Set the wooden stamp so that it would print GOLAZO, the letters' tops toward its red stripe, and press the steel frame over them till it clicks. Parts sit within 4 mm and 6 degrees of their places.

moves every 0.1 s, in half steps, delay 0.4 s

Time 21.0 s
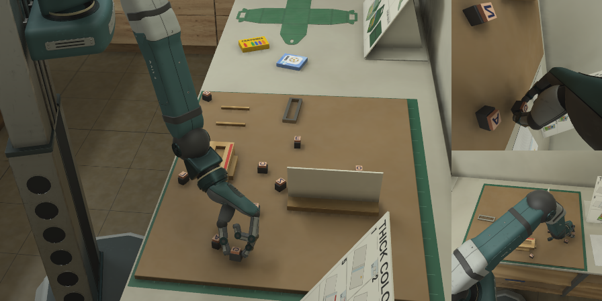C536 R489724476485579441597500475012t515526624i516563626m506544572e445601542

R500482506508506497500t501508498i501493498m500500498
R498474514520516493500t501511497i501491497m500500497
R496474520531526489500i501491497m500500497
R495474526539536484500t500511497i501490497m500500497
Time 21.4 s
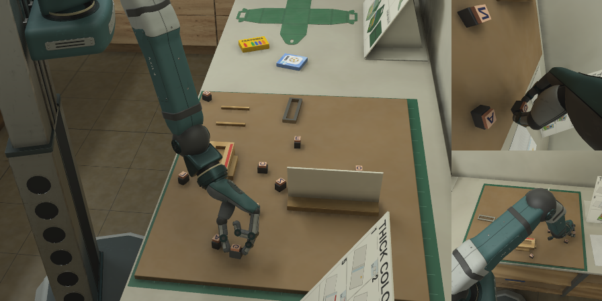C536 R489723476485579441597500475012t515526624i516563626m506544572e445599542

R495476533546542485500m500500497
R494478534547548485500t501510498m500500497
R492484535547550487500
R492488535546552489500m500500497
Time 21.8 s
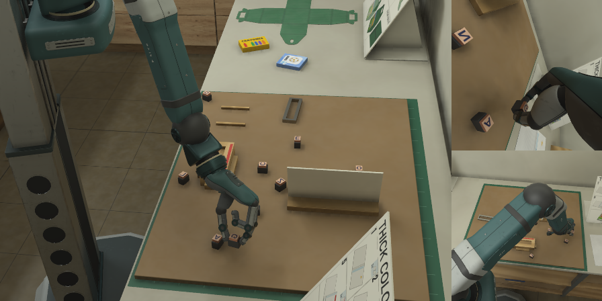C536 R488718480484589456593499463010t516528624i515562625m506544569e444593544

R492488535545554491500
R492490535542556494500
R491492537541558496500m500501499
R491494537539560499500
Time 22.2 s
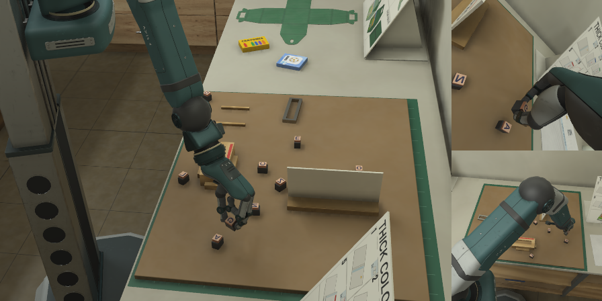C536 R486715489485599493575507435010t515528624i515562625m506544566e442586546

R491494537537560500500
R490494539535560504500
R488496543534562508500
R488498543531562509500
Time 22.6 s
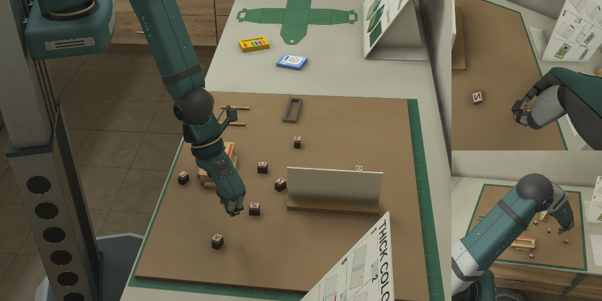C536 R485713498494596527545527415010t515528624i515562625m506544563e441583547

R488498545529562512500
R489498545528562516500
R489498547526562520500
R488498549523562523500
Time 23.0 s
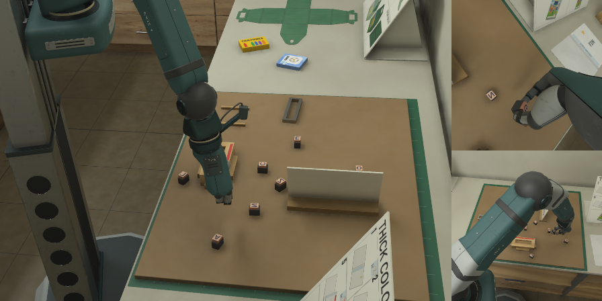C536 R483712507509586549505549413010t515528624i515562625m507545563e441582548

R490496550520562526500
R491498553518562529500
R491498553515560532500
R492500555512558538500
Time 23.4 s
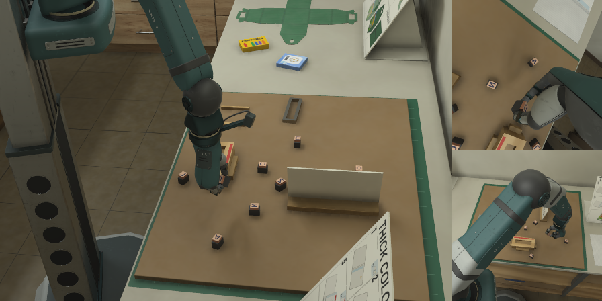C536 R481711517523578558463562431010t515528624i515562625m507545563e443581549

R492500555509556541500
R493504558505554544500
R492506555502550546500
R494510550499544543500
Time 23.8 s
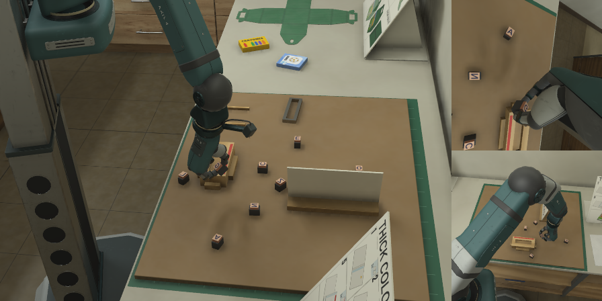C536 R480710526532577555430558459010t515528624i515562625m507545563e446581552

R496514540495534537500
R497516527496522524500
R496518514498512514500
R498512506
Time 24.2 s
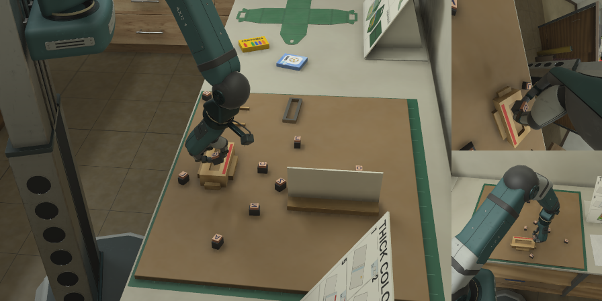C536 R478711537527584546406534493010t515528624i515562625m507545563e452585555

hold
R500500500500500500500
hold
hold
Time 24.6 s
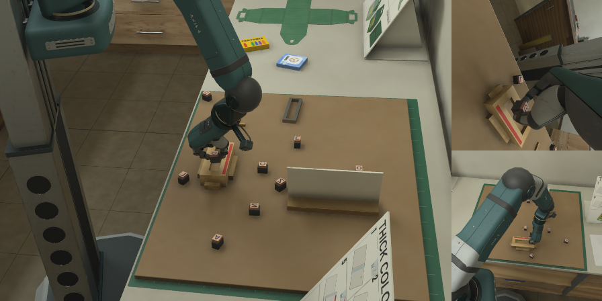C536 R477715544517590540402514511010t515528624i515562625m507545563e456590557

R498498499504498502500
R496496500506496502500
R496504500
R498512499
R500516500500500500500
R500516500
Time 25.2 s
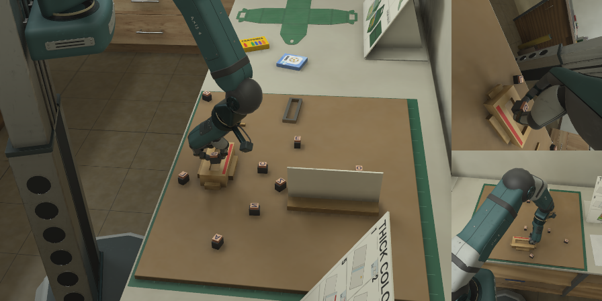C536 R477715544517590541401514510010t515528624i515562625m507545563e456591557

R500514500
R498512499
R498508499
R496504500
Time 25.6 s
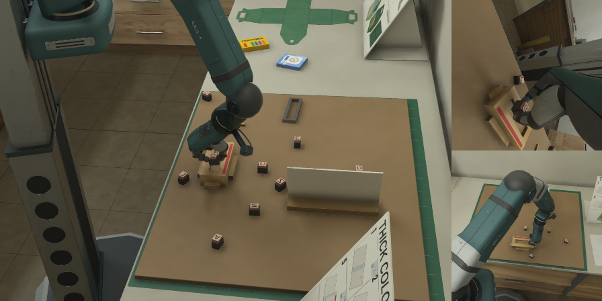C536 R476717544516589543401513510010t515528624i515562625m507545563e457593556

R496502500
R496502500502500501500
R498502499505500504500
R501502498508500508500
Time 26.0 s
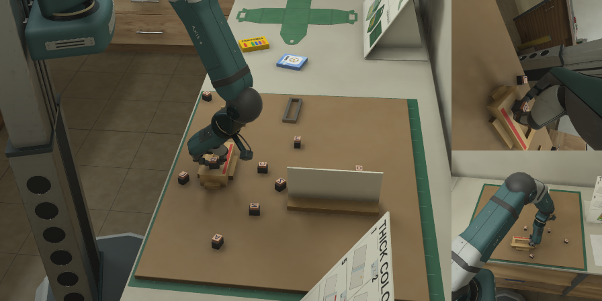C536 R476719544516589543401513510010t515528624i515562625m507545563e457595555

R502504496509500510500
R502506496509500510500
R502504494507500509500
R504502495508500508500
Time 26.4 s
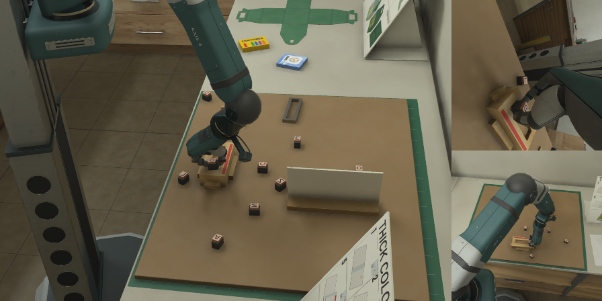C536 R476720543515589544401512510011t515528624i515562625m507545563e457596555

R503500497504500506500t500511497i501491498
R503500499
hold
hold
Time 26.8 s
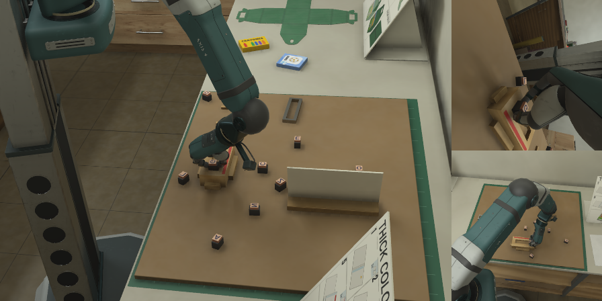C536 R476720543509587549401505511011t515528624i515562625m507545563e458602554

Rt501507498i501492498
Rt500502499i500497499
Rt500499500i500501500
Rt500497500i500503500
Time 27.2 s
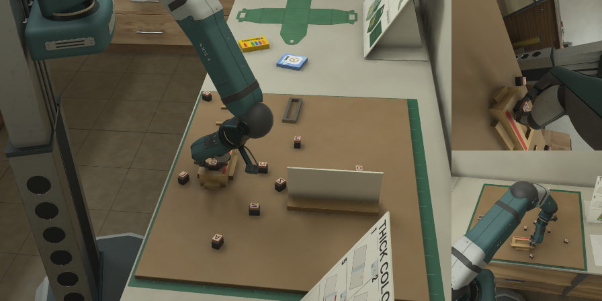C536 R476720542507586551401502511010t515529624i515563626m507545563e459604553

Rt500495500i500505500
Rt500493500i500508499m500498503
Rt500497500i500505499m500497505
Ri500503500m500499509
Rm500500506
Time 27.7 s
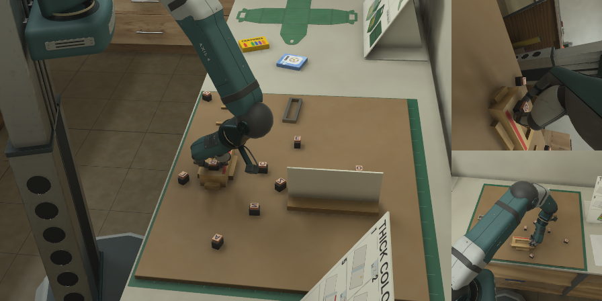C536 R476720542507586551401502511013t515527624i515565626m507545563e459604553

Rm500501505
Ri500499500
hold
Rm500501501
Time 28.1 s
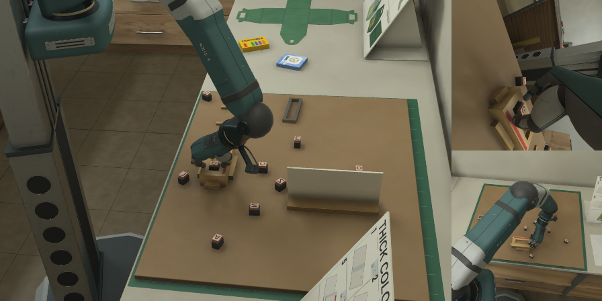C536 R476720542507586551401502511020t515522624i515571625m507542567e459604553

Rt500503501i500496500
R502492501501498498500t501503500i501496499
R506482500500494494500t500503500i500497500
R520472498503486484500t500503499i500497499
R535468495505474474500t500506499i500494499m500500498
R547472496507464464500t500501500i500499500m500500501
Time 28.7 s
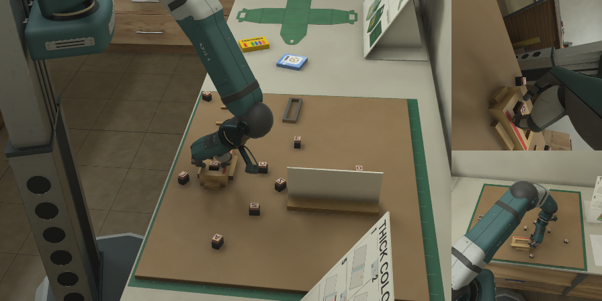C536 R476720542507586551401502511020t515522624i515571626m507543573e459604553

R554478495506456459500t500503500i500497500m500500499
R559484494505450457500t500498501i499503501m500500502
R561488493505448457500
R561490493502446460500
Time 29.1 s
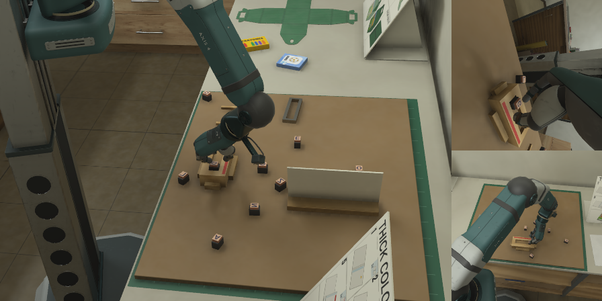C536 R479716542510585552401510504014t515526624i515567625m507544574e458599555

R561492493499446461500i500501500
R561494495498444462500t500499500
R561496495498442464500
R561498495495442465500
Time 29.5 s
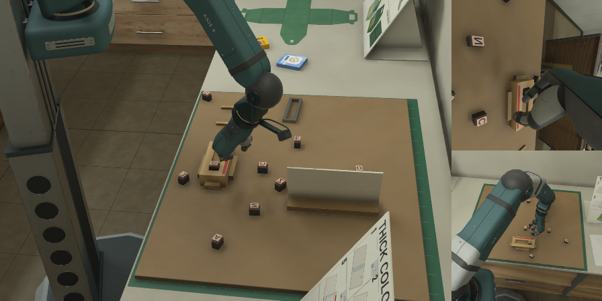C536 R492712542515577562414541470012t515528624i515566625m507544574e459593559

R562498496492442466500
R562498498490442467500
R562498498489440469500
R561498500488440473500
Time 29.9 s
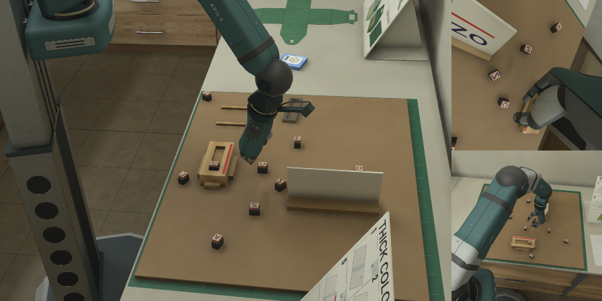C536 R505710541509574567446560441014t515527624i515567625m507544575e461591562

R561500500485440474500
R560500502482440475500
R562500502480440474500
R561500504478440475500
